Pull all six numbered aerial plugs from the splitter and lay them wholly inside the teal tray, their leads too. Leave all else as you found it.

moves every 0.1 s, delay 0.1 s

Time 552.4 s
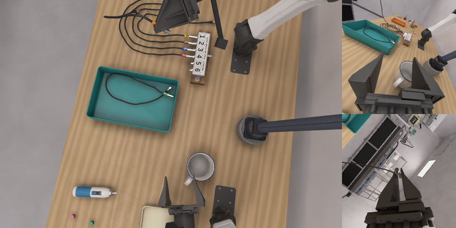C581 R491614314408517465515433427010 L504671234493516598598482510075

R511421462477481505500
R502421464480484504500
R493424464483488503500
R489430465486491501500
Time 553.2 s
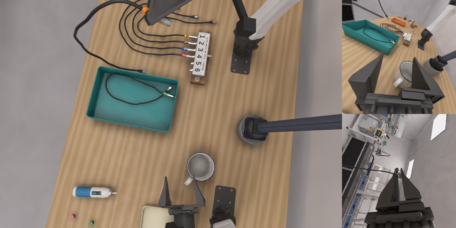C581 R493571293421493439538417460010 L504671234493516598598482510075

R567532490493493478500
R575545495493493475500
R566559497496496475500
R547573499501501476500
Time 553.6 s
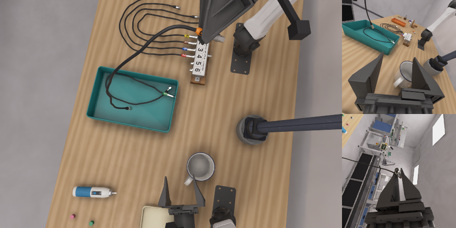C581 R515577289429501430528409470010 L504671234493516598598482510075

R511583503509508481500
R480584508516515488500
R456582510522518494500
R447580510525516497500
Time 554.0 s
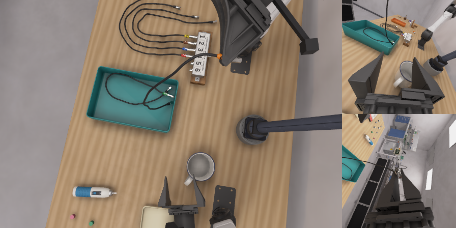C581 R521602288429521433509408461010 L504671234493516598598482510075

R446579509527513497500
R448582507529509494500
R461584505530505490500
R474589504530502486500
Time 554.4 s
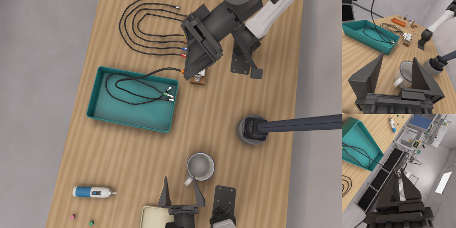C581 R506628290424544452495422437010 L504671234493516598598482510075

R484592504530501481500
R488596507530501477500
R485597511529502475500
R482596515526502475500
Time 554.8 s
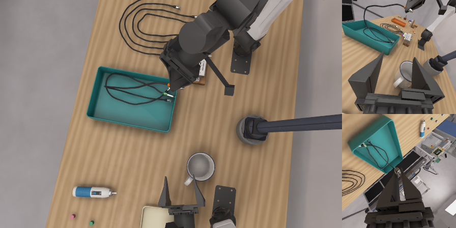C581 R499655289434569469481445419010 L504671234493516598598482510075

R479591520522503477500
R477584523518503481500
R480574519513502486500
R483563512509500491500
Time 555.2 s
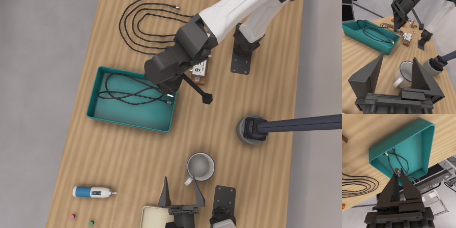C581 R493683295454588490467472410010 L504671234493516598598482510075

R487551505506499496500
R490538500503498499500
R492523498501498501500
hold
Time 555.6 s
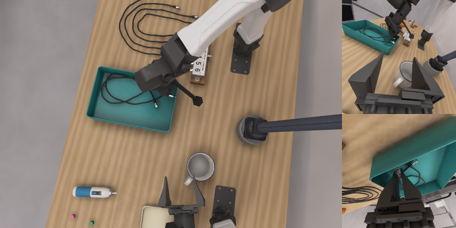C581 R491699298461592497465482408010 L504671234493516598598482510075

R493504498
hold
hold
hold
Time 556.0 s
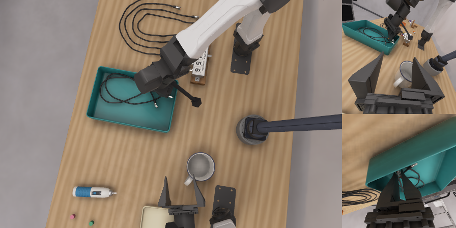C581 R490700297460592496466481408010 L504671234493516598598482510075

R497502500501500501500
hold
hold
hold
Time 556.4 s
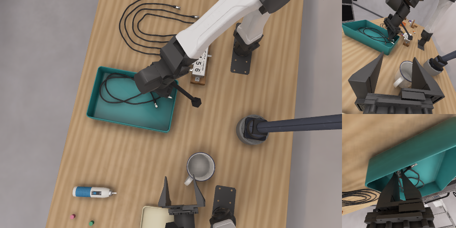C581 R490700297460592496466481408010 L504671234493516598598482510075

hold
hold
hold
hold
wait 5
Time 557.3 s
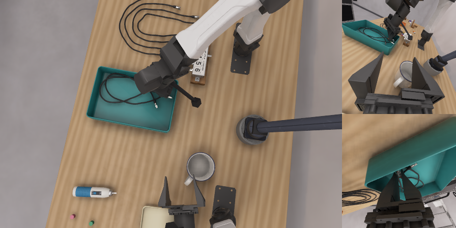C581 R490700297460592496466481408010 L504671234493516598598482510075

hold
hold
hold
hold
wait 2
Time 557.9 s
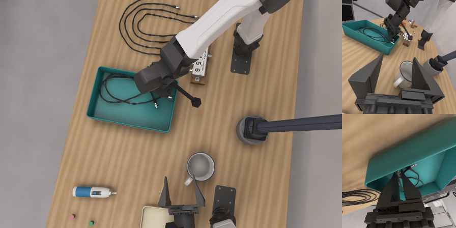C581 R490700297460592496466481408010 L504671234493516598598482510075

hold
hold
hold
hold
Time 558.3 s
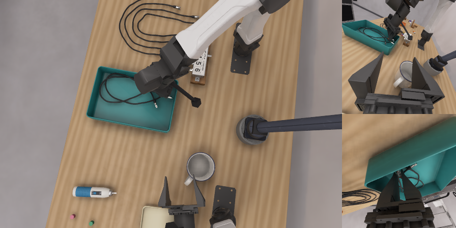C581 R490700297460592496466481408010 L504671234493516598598482510075

hold
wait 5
R498502502501500501512
hold
hold
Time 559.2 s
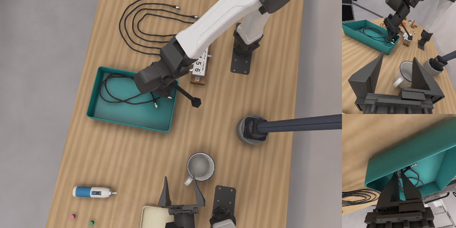C581 R490700297460592496466481408010 L504671234493516598598482510075

hold
R498497500501500502500
R498491499501500503500
R497476499502500506500
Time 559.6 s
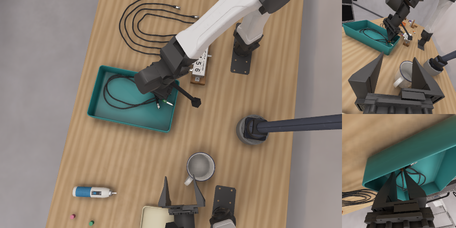C581 R490701297460592496466481408022 L504671234493516598598482510075

R496457502503500509500
R503447513505499511500
R517449530508497512500
R533463551511495510500
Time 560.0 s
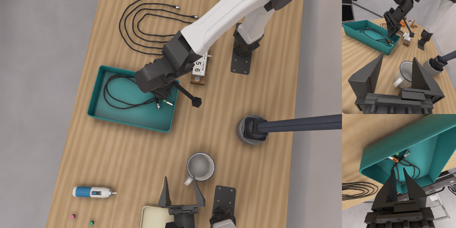C581 R488691295452588495469477408022 L504671234493516598598482510075

R546483567515492507500
R552498574516490505500
R550506575517489504500
R544511566515488503500
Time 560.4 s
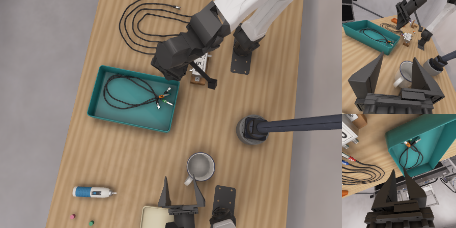C581 R498680311442582499474480405022 L504671234493516598598482510075

R535518554513489502500
R525523538510490501500
R514526522
R504520509504493500500
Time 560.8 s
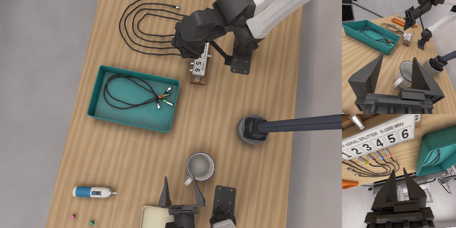C581 R509683328439579505480490403022 L504671234493516598598482510075

R497511501
hold
hold
hold
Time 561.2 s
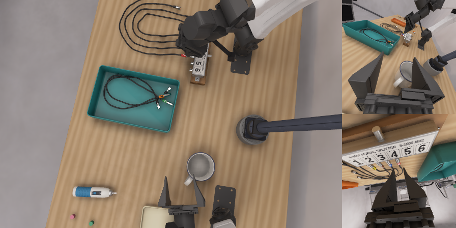C581 R512690332440580505485496401022 L504671234493516598598482510075

R497505499500499501500
R497511500501500501500
R495519501502500501500
R492522501502500502500
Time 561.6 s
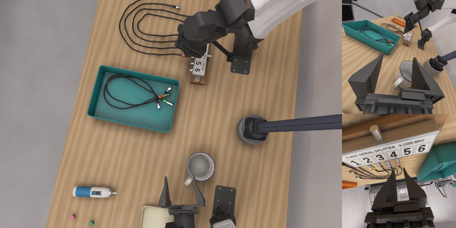C581 R512690332440580505486496401022 L504671234493516598598482510075

R490521501
R488517500
R488510500
R490503499500500504478
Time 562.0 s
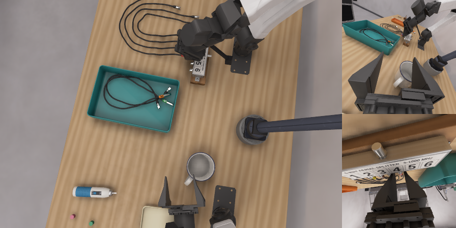C581 R512699333442581507485498401022 L504671234493516598598482510075

R492499499500500504500
hold
hold
R492497501501501504500
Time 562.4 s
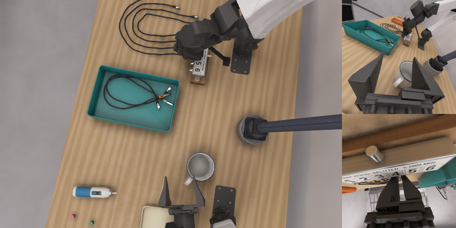C581 R510700332440580507486497401010 L504671234493516598598482510075

R479488501500503511500
R465478502500505518500
R454470502500507524500
R444462501499508530500
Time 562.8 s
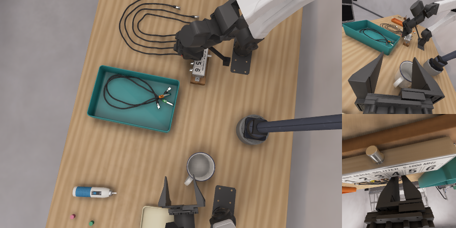C581 R510700333440580507485498401010 L504671234493516598598482510075

R437456502499510534500
R431451503498511538500
R428446502497512540500
R433446501497511538500
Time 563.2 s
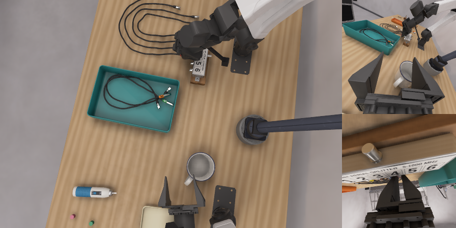C581 R507698334436576510483498402010 L504671234493516598598482510075

R458460501498508525500
R472471502499506518500
R482479502
hold
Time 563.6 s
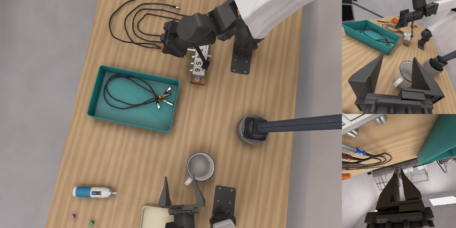C581 R491686333417554514476489403010 L504671234493516598598482510075

hold
hold
R496495501
hold
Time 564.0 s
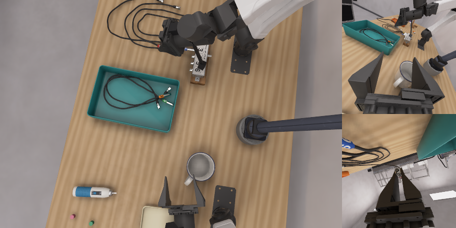C581 R489684334415550515475487404010 L504671234493516598598482510075

hold
hold
R495488497497499504500
R492478493493498506500
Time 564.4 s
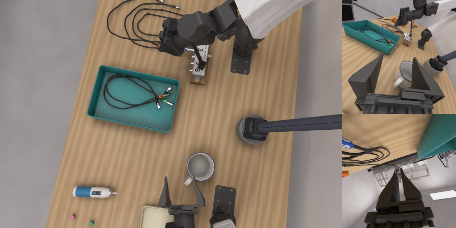C581 R489684334415550515475487404010 L504671234493516598598482510075

R489458485487494509500
R488441477480490511500
R491427468475487512500
R494419461472484512500
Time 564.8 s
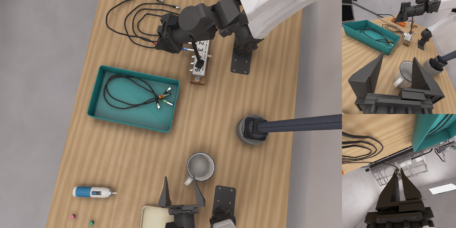C581 R486674332410543510479477405010 L504671234493516598598482510075

R499417457471483511500
R502415456471482510500
R506412458472483509500
R508408460472483508500
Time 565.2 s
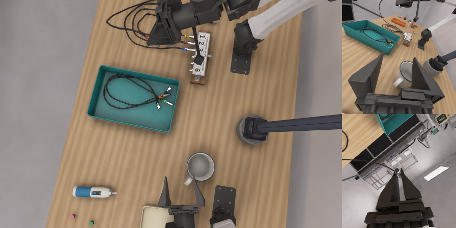C581 R483647323405528488497452412010 L504671234493516598598482510075

R510406462473484508500
R510408463474484508500
R510414464476486507500
R509421466479487505500
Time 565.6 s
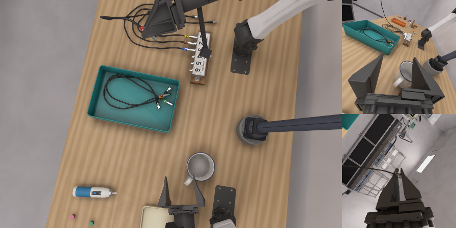C581 R484621314405512472514435425010 L504671234493516598598482510075

R508426468482489504500
R506430471485491503500
R503433472487492502500
R502436472489493500500
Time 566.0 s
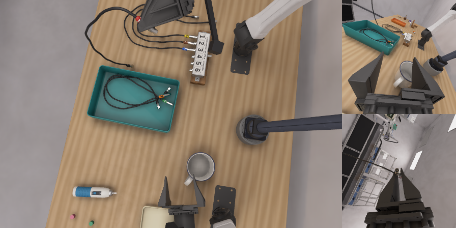C581 R486592303409496458530423444010 L504671234493516598598482510075

R506447472491494498500
R514463474492494494500
R532493479494493488500
R550521484495492483500
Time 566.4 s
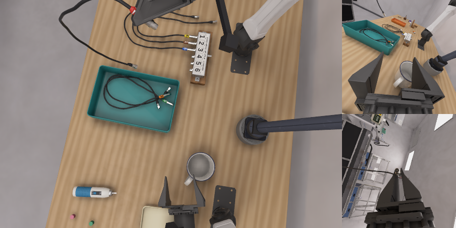C581 R488573295413487452537419454010 L504671234493516598598482510075

R565541489496491479500
R571551493496491477500
R568557497497492476500
R558563500500495477500
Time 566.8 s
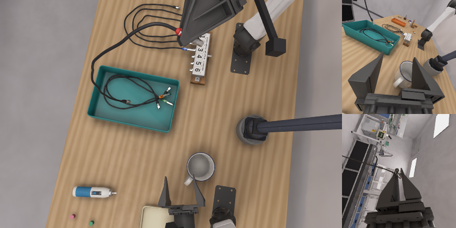C581 R507577288420496440531412464010 L504671234493516598598482510075

R533573503507501480500
R505582503515507484500
R475583506523513491500
R455582506529516496500
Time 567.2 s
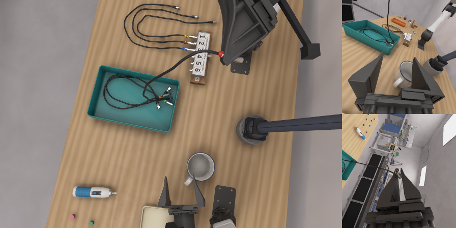C581 R522596287425514435516409462010 L504671234493516598598482510075

R448582507532515498500
R449584508533512498500
R456588512532507494500
R465590517530503490500
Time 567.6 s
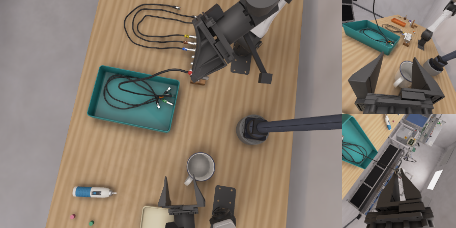C581 R509623288420537454502424435010 L504671234493516598598482510075

R473593518527500483500
R481595517525498477500
R484596512521499472500
R486599507518502469500
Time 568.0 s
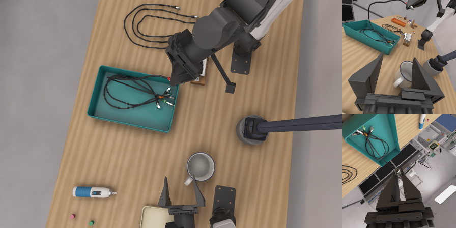C581 R499651293425560472488446416010 L504671234493516598598482510075

R486594503515507469500
R486586500512511471500
R488573500509511478500
R491563500506510484500
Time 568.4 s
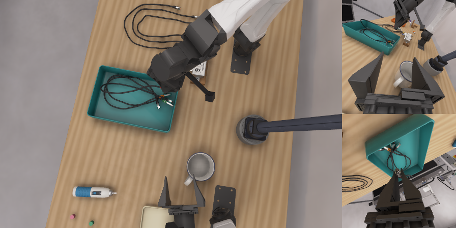C581 R494677295444581487474467409010 L504671234493516598598482510075

R494550502504506490500
R494538500502504495500
R494523498
hold
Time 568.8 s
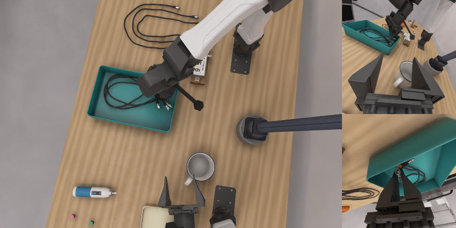C581 R492697296459591499461482410010 L504671234493516598598482510075

hold
hold
hold
hold
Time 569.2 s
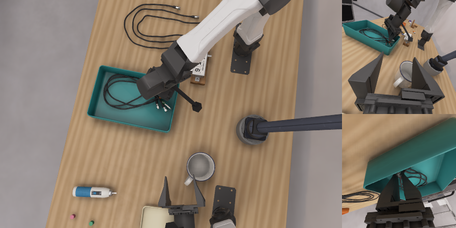C581 R491701295460592500461483410010 L504671234493516598598482510075

hold
hold
hold
hold
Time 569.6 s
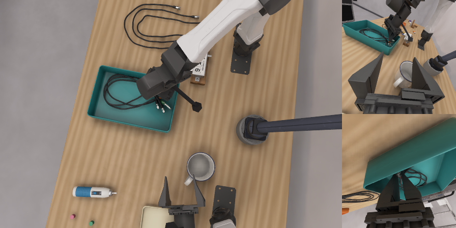C581 R491701295460592500461483410010 L504671234493516598598482510075

hold
hold
hold
hold
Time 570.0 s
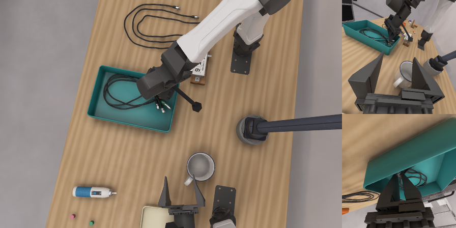C581 R491701295460592500461483410010 L504671234493516598598482510075

hold
hold
hold
hold
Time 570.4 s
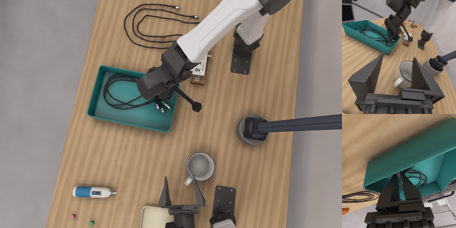C581 R491701295460592500461483410010 L504671234493516598598482510075

hold
hold
hold
hold
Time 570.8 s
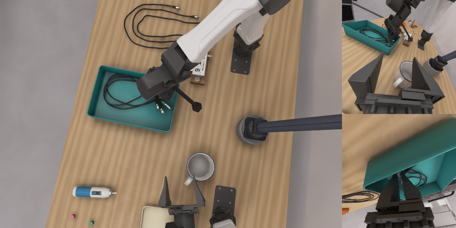C581 R491701295460592500461482410010 L504671234493516598598482510075

hold
hold
hold
hold
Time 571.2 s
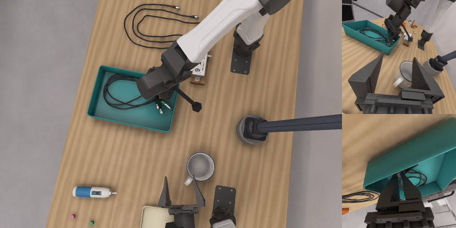C581 R491701295460592500461482410010 L504671234493516598598482510075

hold
hold
hold
hold
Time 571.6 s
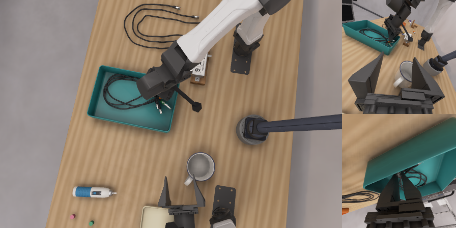C581 R491701295460592500461482410010 L504671234493516598598482510075

hold
hold
hold
hold
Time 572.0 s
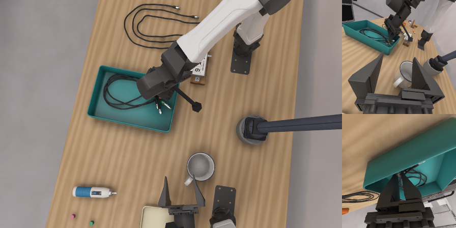C581 R491701295460592500461482410010 L504671234493516598598482510075

hold
hold
hold
hold
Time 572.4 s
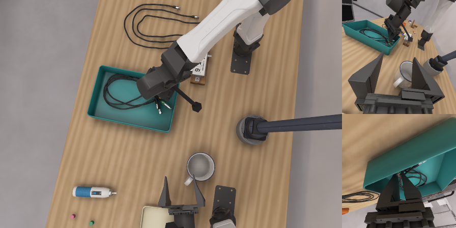C581 R491701295460592500461482410010 L504671234493516598598482510075

hold
hold
hold
hold
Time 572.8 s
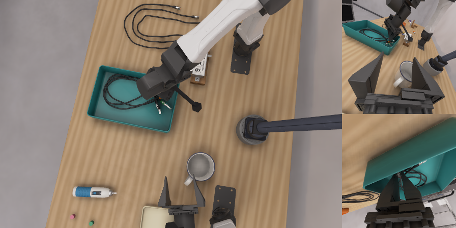C581 R491701295460592499461482410010 L504671234493516598598482510075

hold
R497501498499501501512
hold
hold
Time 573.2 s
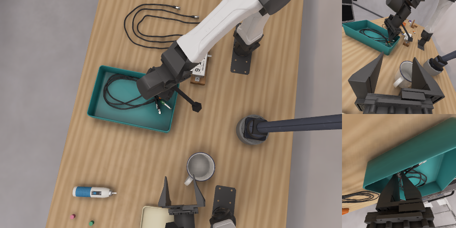C581 R491701295460592499461482410010 L504671234493516598598482510075

hold
R499501500
R499493500500501501500
R498482500501500503500
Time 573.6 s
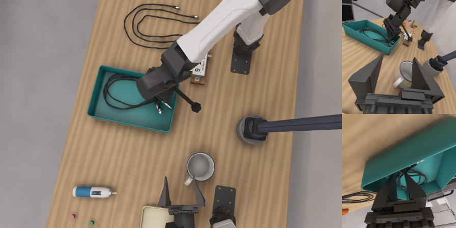C581 R490700295459591499461481410022 L504671234493516598598482510075

R500462503502500507500
R504445511503499511500
R516447531507497511500
R528460554511494508500
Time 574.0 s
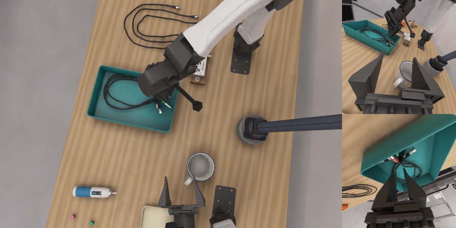C581 R490689294451587497463476410022 L504671234493516598598482510075

R540482576515490504500
R548498587517487501500
R551506587517484499500
R549509579516483498500
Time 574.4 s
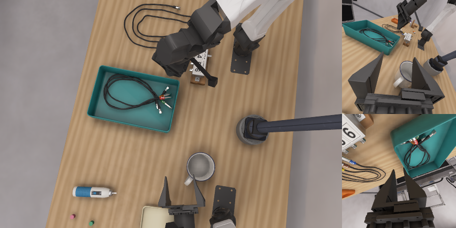C581 R497681311445583502468480407022 L504671234493516598598482510075

R541516565514482497500
R533522551511483497500
R521528533
R510527517505488498500
